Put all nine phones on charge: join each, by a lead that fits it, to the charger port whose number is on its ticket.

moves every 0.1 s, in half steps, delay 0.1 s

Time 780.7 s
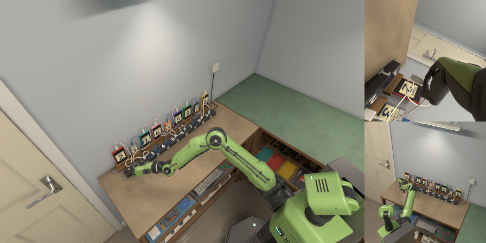C546 R431728392433521571427497432000t516538607i520551608m507545562r490544555e539675389

R500540500e503544501
R500528500e506536505
hold
hold
hold
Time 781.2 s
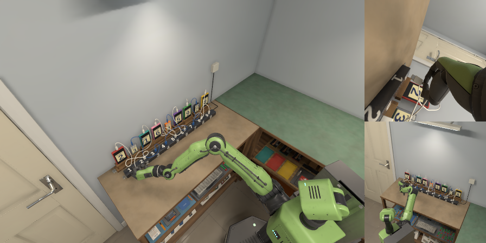C546 R431737392432521571427496431000t516538607i520551608m507545562r490544555e540684390

hold
hold
R488504514500502500500
R475506529502504499500
R461512542501506497500
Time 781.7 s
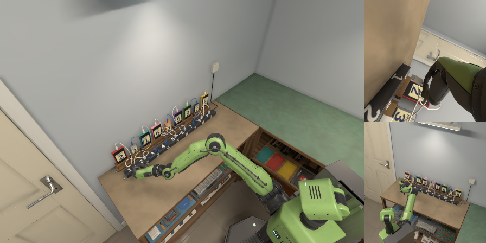C546 R429737394433521572426497432000t516538607i520551608m507545562r490544555e538685388

R456512547501506497500
R462508541501506497500
R475504527t503514492i503488491r500500501
R487500512499502498500t503516490i503486489
Rt502512494i502489493
